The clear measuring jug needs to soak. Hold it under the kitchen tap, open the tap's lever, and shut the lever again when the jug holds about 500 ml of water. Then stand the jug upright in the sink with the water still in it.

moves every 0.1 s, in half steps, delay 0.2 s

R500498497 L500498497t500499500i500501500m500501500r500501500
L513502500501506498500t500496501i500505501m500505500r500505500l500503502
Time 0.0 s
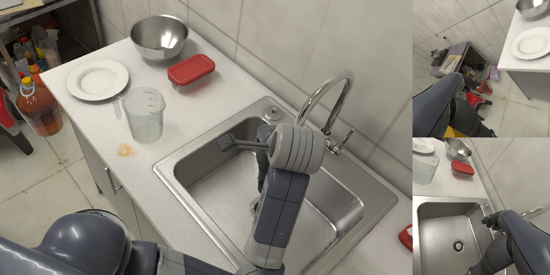C552 R536652352500600500510500599096t515488623i521606624m504606625r487607622l472604602e532667290 L340655422500600499490500400096t515512623i521394624m504394625r487393622l472396602e300654350

L536506503502514497500t500495501i500506501r500505500
R498500499 L559508509507522495500t500492501i500507501m500505500r500505500l500503502
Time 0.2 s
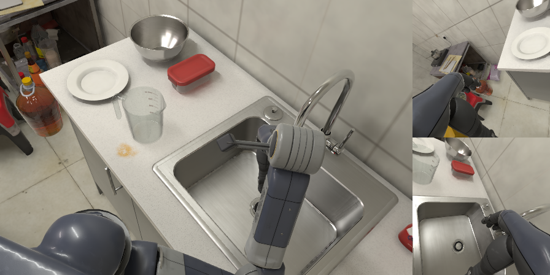C552 R536652352500600500510500600096t515488623i521606624m504606625r487607622l472604602e532667290 L340655422500600500490500401096t515511623i521396625m504394625r487394622l472396602e300654350

L577510513508528493500m500505500r500505500l500504502
L587512513509532492500t500498500i500501500m500501500r500505500l500504502
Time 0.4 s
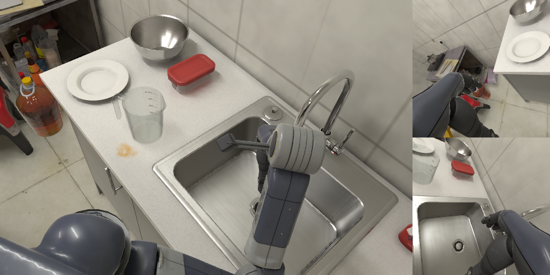C552 R536652352500600500510500600096t515488623i521606624m504606625r487607622l472604602e532667290 L345656423502600501483501401093t515508624i521400625m504398625r487398622l472398604e301655351

L590514512509534492500t500492501i500504500m500503500r500503500e528520522
L588514511509534492500t500499500i500499500m500501500e528514522
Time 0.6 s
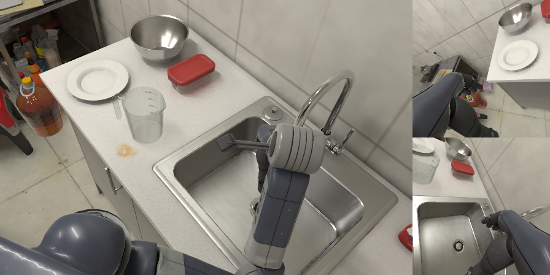C552 R536652352500600500510500599096t515488623i521606624m504606625r487607622l472604602e532667290 L354657425504600503472505404085t515503625i521403626m504401625r488401622l472401605e304658354

L587514513509532492500t500493501i500502500m500503500
L587512513509532492500t500504499i500499500m500501500
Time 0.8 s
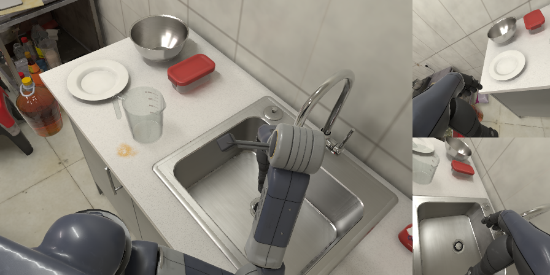C552 R536652353500600500510500600096t515488623i521606624m504606625r487607622l472604602e532667290 L367660427509599506457510410080t515499625i521405626m504402625r488403622l472402606e309661358

L587512513509534492500
L587514513509534492500
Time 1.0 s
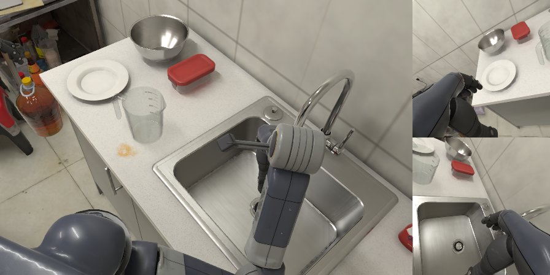C552 R536652352500600500510500600096t515488623i521606624m504606625r487607622l472604602e532667290 L375661429512599508449513415079t515498625i521405626m504403625r488403622l472403606e311662359

L587514513509532492500
L587512513510532490500e544510522
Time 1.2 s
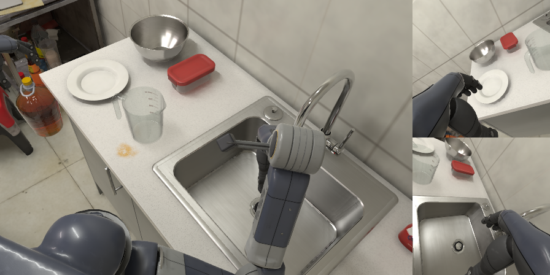C552 R537652353500600500510500599096t515488623i521606624m504606625r487607622l472604602e532667290 L387663431517598509436518425084t515502624i521404626m504403625r488403622l472403606e318664364

L586512514510532490500e544504522
L586514514509532492500
